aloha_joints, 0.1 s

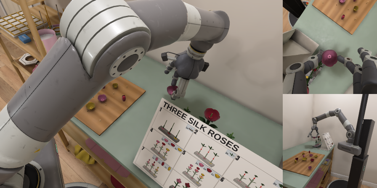R joints 9 40 31 80 -35 86 -64, 631 153 208, -17 13 -98, 50 86 2, 47, tips 0 -37 175, 30 95 177, 0 33 178, -30 95 176. Torso joints 766. Camera 268 -271 764, 31 60 -74, 91 -42 3
[0.166, 0.696, 0.545, 1.402, -0.609, 1.495, -1.120, 0.31, 0.000, -0.037, 0.175, 0.030, 0.095, 0.177, 0.000, 0.033, 0.178, -0.030, 0.095, 0.176, 0.766]

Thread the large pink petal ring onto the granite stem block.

[0.209, 0.720, 0.522, 1.346, -0.636, 1.545, -1.210, 0.21, 0.000, -0.028, 0.174, 0.030, 0.095, 0.176, 0.000, 0.021, 0.175, -0.030, 0.095, 0.176, 0.766]
